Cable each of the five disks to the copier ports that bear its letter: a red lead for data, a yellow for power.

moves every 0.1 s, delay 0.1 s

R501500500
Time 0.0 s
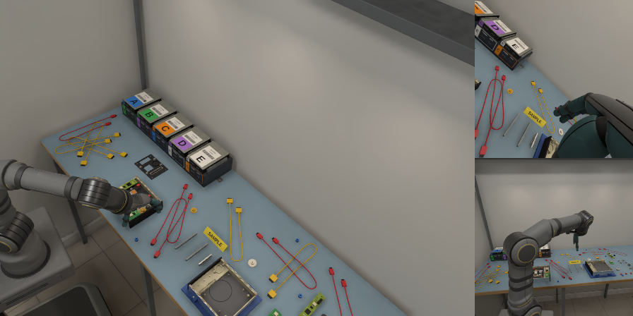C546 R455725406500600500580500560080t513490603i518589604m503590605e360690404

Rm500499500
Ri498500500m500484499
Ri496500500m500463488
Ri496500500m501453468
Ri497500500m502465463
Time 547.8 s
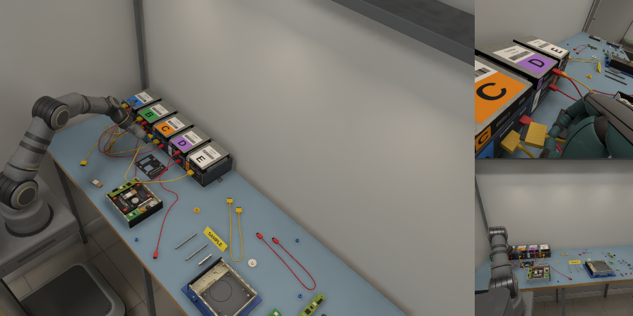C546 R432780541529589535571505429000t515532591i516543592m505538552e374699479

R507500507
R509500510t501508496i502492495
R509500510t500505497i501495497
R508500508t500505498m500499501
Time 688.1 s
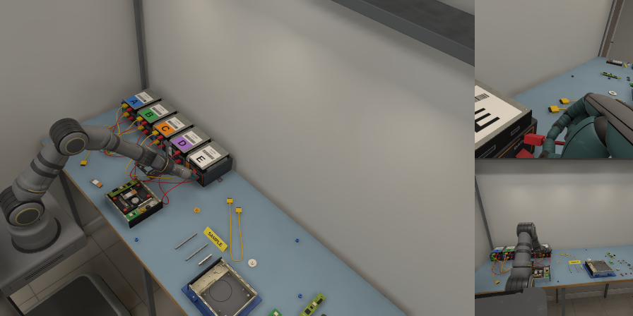C546 R485779495540578547583491444000t515530591i516542592m506538554e398694449

R500497502499498484500
R500496503500499484500
R500497503500499486500
R500498503
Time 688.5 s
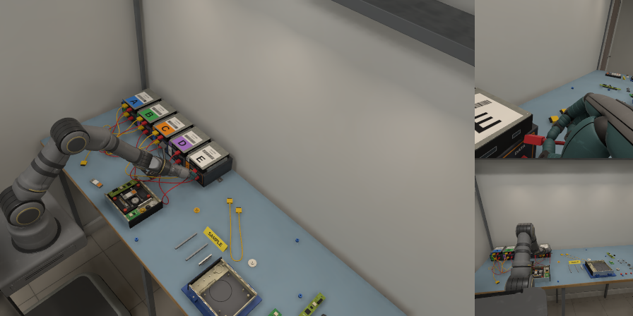C546 R485778495551572547581479445000t515530591i516542592m506538554e398695450

hold
R501499500
hold
hold
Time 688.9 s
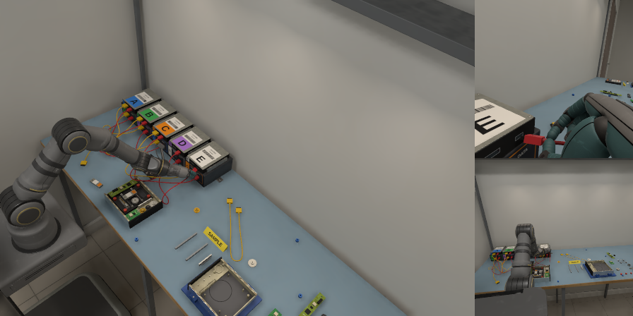C546 R485778496554569547580474446000t515530591i516542592m506538554e398696452

R499500498501501500500
R497501496501502499500
R494502494502504499500
R492502492503506498500
R491502492503506499500
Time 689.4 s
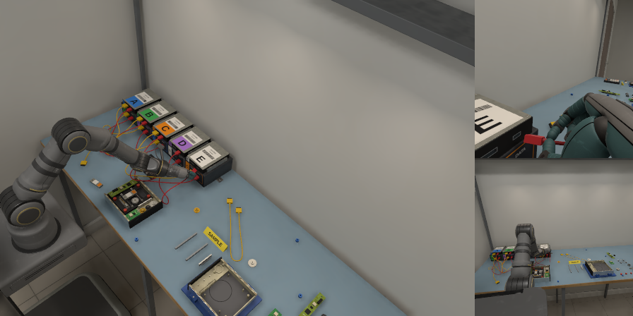C546 R484778495556568547579474444000t515530591i516542592m506538554e398696452

R492502493502505499500
R495502495
hold
R500501498500501500500
